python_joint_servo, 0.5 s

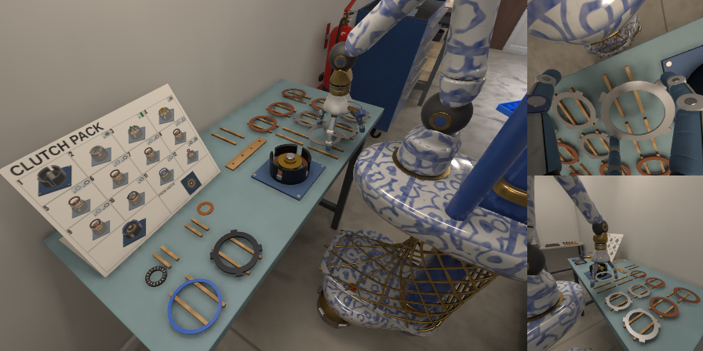R joints 5 5 13 138 -6 42 -25, 327 25 75, -8 -6 -99, 78 62 -10, 142, tips 0 -88 143, 68 38 146, -69 38 146. Torso joints 521. Base. Camera 82 780 604, 42 -59 -69, -81 -58 0
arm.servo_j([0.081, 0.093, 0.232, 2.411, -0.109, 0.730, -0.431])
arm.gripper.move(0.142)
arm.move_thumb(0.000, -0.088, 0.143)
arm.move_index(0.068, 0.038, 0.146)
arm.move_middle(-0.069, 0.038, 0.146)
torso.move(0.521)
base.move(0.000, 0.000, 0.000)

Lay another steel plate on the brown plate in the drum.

arm.servo_j([-0.102, 0.139, 0.329, 2.177, -0.025, 0.925, 0.163])
arm.gripper.move(0.132)
arm.move_thumb(0.000, -0.089, 0.143)
arm.move_index(0.050, 0.035, 0.150)
arm.move_middle(-0.051, 0.036, 0.150)
